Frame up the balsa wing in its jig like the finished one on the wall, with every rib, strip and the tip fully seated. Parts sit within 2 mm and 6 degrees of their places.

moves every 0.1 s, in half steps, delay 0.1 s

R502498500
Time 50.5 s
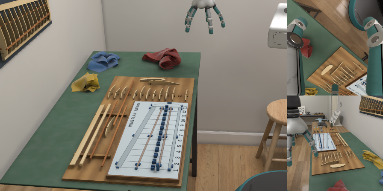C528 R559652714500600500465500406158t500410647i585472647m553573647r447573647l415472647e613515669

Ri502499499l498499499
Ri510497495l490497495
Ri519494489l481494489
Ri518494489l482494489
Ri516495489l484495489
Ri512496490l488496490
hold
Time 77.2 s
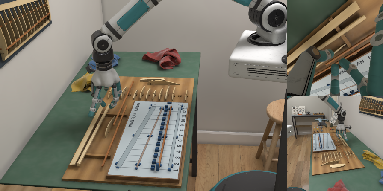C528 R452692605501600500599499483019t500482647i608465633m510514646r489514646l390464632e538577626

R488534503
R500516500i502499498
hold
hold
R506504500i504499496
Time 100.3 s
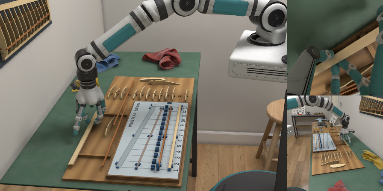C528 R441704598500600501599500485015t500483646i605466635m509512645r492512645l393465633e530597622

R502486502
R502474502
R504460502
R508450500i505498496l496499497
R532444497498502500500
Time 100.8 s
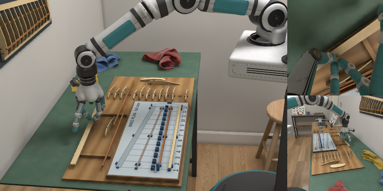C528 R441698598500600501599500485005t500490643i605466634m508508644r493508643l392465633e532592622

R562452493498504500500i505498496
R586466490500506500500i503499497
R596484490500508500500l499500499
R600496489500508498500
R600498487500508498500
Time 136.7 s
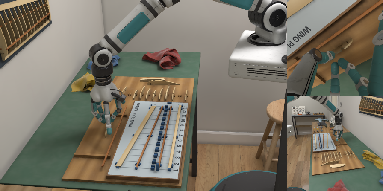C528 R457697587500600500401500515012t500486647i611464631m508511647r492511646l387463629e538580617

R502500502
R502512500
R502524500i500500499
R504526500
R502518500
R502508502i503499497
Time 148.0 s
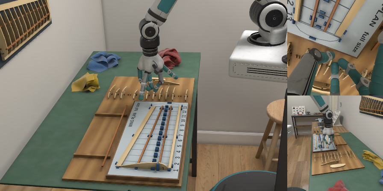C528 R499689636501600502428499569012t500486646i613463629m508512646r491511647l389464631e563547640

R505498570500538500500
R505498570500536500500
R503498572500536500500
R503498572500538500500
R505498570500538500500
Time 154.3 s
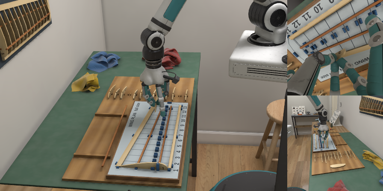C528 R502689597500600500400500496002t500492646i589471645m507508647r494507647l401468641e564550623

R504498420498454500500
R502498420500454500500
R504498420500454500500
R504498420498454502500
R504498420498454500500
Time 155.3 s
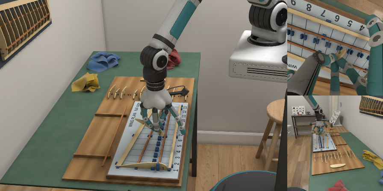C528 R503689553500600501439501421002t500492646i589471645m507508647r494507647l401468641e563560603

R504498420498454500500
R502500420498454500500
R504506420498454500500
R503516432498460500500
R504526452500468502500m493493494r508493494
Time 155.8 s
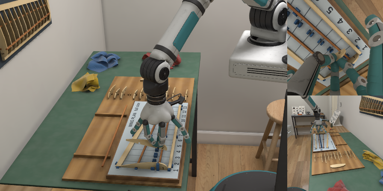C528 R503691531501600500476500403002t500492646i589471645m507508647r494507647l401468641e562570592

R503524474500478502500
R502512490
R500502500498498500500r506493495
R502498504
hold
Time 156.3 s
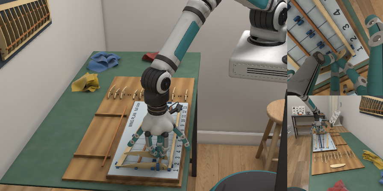C528 R503694528500600500486500401002t500492646i589471645m506508647r494507647l401468641e561574589

R502500502500496498500
R502504502500488492500
R502510502498486492500
R502514502498492496500m493493495r507493494
R502514502
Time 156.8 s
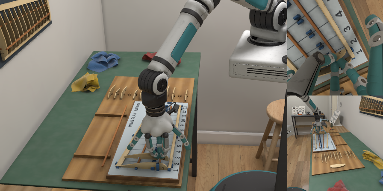C528 R503697528505600499493500400002t500492646i589471645m506508647r494507647l401468641e559576589

R502512500
R502506500
hold
R502498502
hold
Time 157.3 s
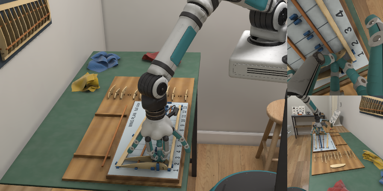C528 R503699528505600500493500400002t500492646i589471645m506508647r494507647l401468641e559577589

hold
Rt500504498m497496497r503496497l499500500
Rt500499500m500499500r500499500
Rm500501500r500501500
Rm500501500r500501500
Rt500500499m500501499r500501499l501500501
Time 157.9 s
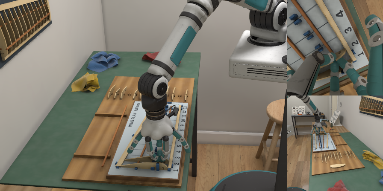C528 R503699528505600499493500400005t500491646i589471645m507509648r493508648l401468641e559577589

Rt500499499m501501499r500501499
Rt500496500m502502500r498503500l501500501
Rt500496500
Ri507498497m501502500r498503500l496499497
Ri513496492r500501500l494498495
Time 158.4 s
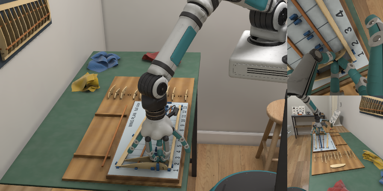C528 R503699528505600499493500400011t500487646i589471645m509511647r491511647l402468641e559577589

R502494502i513496492m499500499l489496491
R502488502t500500501i513496491r501500500
R502480502i512496491l492497494
R502474502i510497492
R502476502l496499497
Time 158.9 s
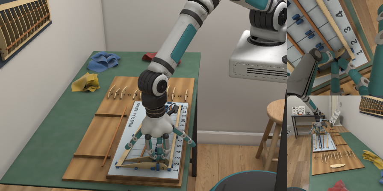C528 R503695528504600499493500400012t500486647i609464632m508511646r492511647l393465634e560575589

Rl495499495
hold
Rl496499496
Rl498499498
R502490506500502500500
R503478512500508500500
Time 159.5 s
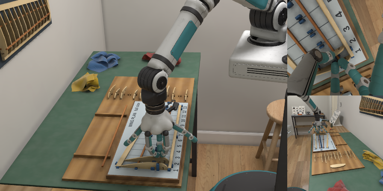C528 R503694528505600499493500400012t500486647i612464630m508511646r492511647l391465633e560574590

R504472534500516500500l496499496
R507476564500526500500
R508482588500534502500
R509490598502538502500l498499498
R511496602502538500500
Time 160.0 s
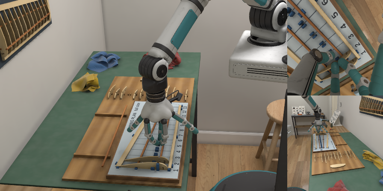C528 R504688543503600498472499404012t500486647i612464629m508511646r492511647l391465633e563562600

R511498602500538500500
R511498602500538500500l496499496
R511498602502538502500
R509498602502538502500
R509498602502538500500i501500500
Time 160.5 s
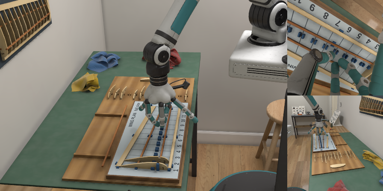C528 R507689570502600498440499420012t500486647i612464629m508511646r492511647l391465633e565552613

R511498602502538500500
R511498602502538500500
R511498602502538502500
R511498602502540500500
R511498600502540500500
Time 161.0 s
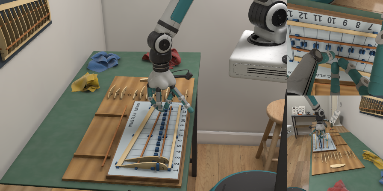C528 R509689597501600498416500446012t500486647i613464629m508511646r492511647l391465633e568546626

R509498602502538500500
R511498602502538502500
R511498602502538500500
R511498600504538500500
R509498602504538500500
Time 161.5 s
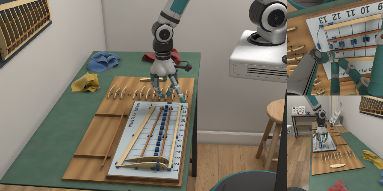C528 R511688624501600498402500480012t500486647i613464629m508511646r492511647l391465633e570543637

R511504600502538500500
R511512598502538500500
R510526578502532500500
R506538544502520500500
R503536516502510500500
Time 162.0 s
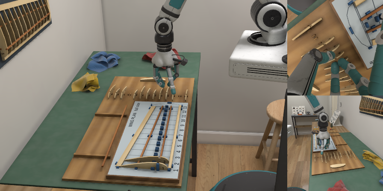C528 R513693648501600499401501512012t500486647i613464629m508511646r492511647l391465633e567545646

hold
R502502502502500502500
hold
hold
R502514500
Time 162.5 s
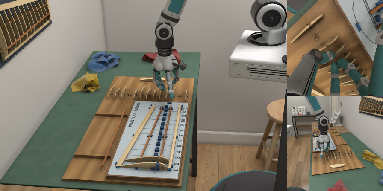C528 R513696649500600500401500515012t500486647i613464629m508511646r492511647l391465633e565546646

R502528500500498500500
R502528502
R504518502
R504508502
hold
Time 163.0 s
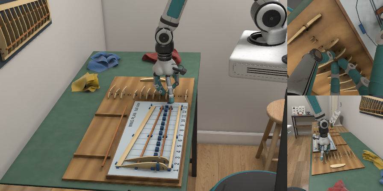C528 R513702649500600500401500514012t500486647i613464629m508511646r492511647l391465633e560549647

hold
R502498500
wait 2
Rt500504500m498497500r503496499
Rt500505500m497496500r504495499
Rt500505500
Rt500506500m497496500r504495500
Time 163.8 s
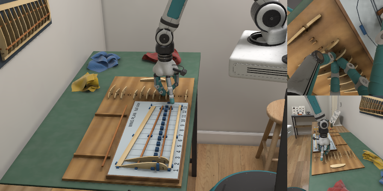C528 R513702649500600500401500514005t500490647i613464629m507509647r494508647l391465633e560549646

Rt500501500m495495501r505494502
Rt500503498m498498498r502498498
Rt500506495i498500502m496496495r504495494l498499498
Rt500510494i494501505m494494493r506493491l502500501
R502492502i494502505l505501504
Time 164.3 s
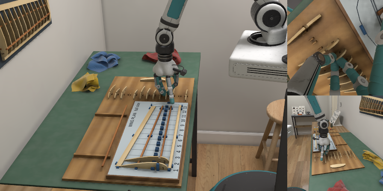C528 R513702649500600500401500514002t500492646i611464631m507508647r494508648l392465633e560549646

R502482502i494502505m494493495l506502505
R502464500500498500500t500507496i494502505l504501503
R502442496500494500500i494502505l502501502
R501440472500486500500i494502505l502501501
R497456436500472500500i494502504
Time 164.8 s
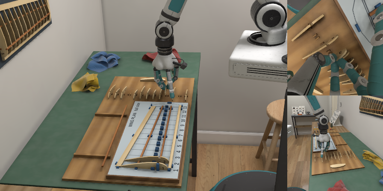C528 R513692646500600500400500509002t500493646i602467638m506508647r494508648l399467639e569544645

R494476410500464500500
R493488402498460500500i499500501r506493495
R495496402498460500500i497501501
R495500402498462500500
R495498400498462500500
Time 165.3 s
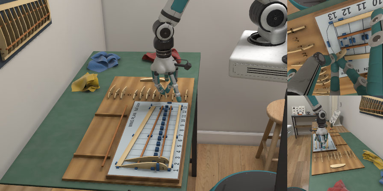C528 R511689621500600500403500474002t500493646i596469642m506508647r494508648l405469643e570544634

R495498400498460500500i495502502m494492494r505494495
R495498400500460500500i494502503
R493498400500462500500
R493498400498462500500
R493498400498460500500
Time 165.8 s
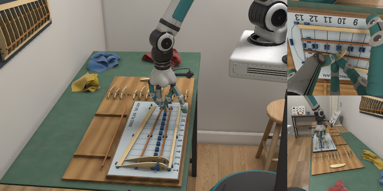C528 R509689593500600501419500441002t500493646i590471645m506508646r494508647l405469643e567548622

R495498402498460500500
R495498402498462500500
R495498400498462500500t500508495m493493494r505495496
R493498400498460500500
R493498400498460500500
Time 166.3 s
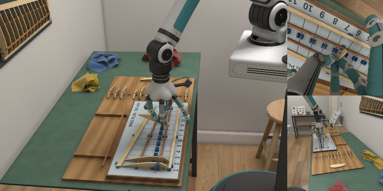C528 R507689566500600500446500416002t500493646i589471645m506508646r494508647l405469643e565554609

R495498402498462500500
R495502402498462500500
R493506402500462500500
R494516418500466500500
R497526444498474500500
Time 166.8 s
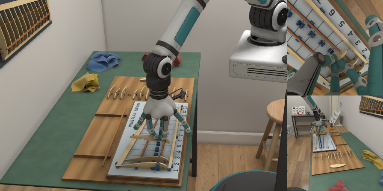C528 R505691540500600501478501402002t500493646i589471645m506508646r493508647l405469643e563565596

R501526472498484502500
R502512490498494502500
hold
hold
hold
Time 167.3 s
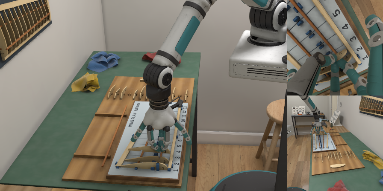C528 R505694536500600500485500401002t500493646i589471645m506508646r493508647l405469643e562569593

Rt499507496m493491494r505495497
hold
R500498502
Rm494492494r506492494
hold
hold
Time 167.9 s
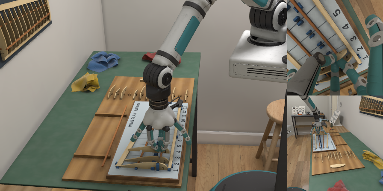C528 R504694536500600500485500401002t500493646i589471645m506508646r494508647l405469643e562569593

R500500502508496506500
R500504502514494509500
R502508502510496508500
R502512502
R500512502
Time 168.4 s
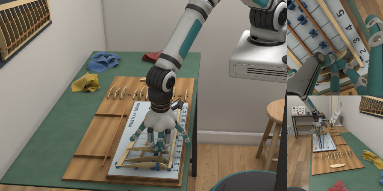C528 R504696537495600507488506401002t500493646i589471645m506508646r494508647l405469643e562571591

R500510502t499508495m494491494r507493495
R502506502
hold
hold
Rt500504498m497496498r503497498l498499499
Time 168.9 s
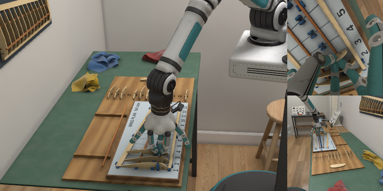C528 R504698537495600507488506401002t500493646i589471645m506508646r494508647l405469643e562571591

Rt500500501m499500500r500501500l499500500
Rt500499500m500501500
Rm501501500r500501500
Rt500500499r500500499
Rt500499499i502500499m501501499r499501499l498499499
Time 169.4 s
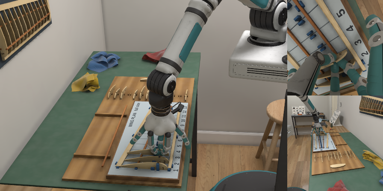C528 R504698537495600507488506401006t500491646i589471645m507510647r493509648l406470644e562572590

Rt500496499i504499498m501502499r498502499l496498497
Rt500495500m501501500
Rt500497500i505498497r499502500l495498497
Ri511496493r500501500l490497493
R502494502t500500501i513496492l489497492
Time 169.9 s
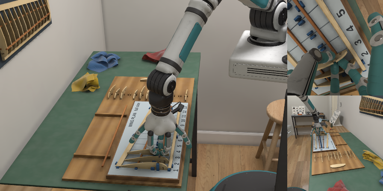C528 R504698537495600507488506401012t500487646i596469642m508511647r491512647l400467640e562572590

R502488502t500499501i512496492l489497491
R502482502i509497493
R502478502i508497494
R500480502i506498495l496499496
R500488500
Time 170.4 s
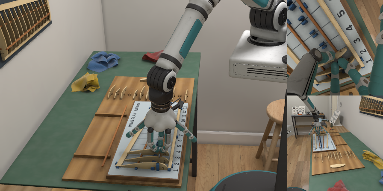C528 R504694537495600507488506401012t500486647i611464631m508511647r491512647l391465633e563569592

hold
hold
hold
R502498502492502494500
R500502502486504491500
R498508502
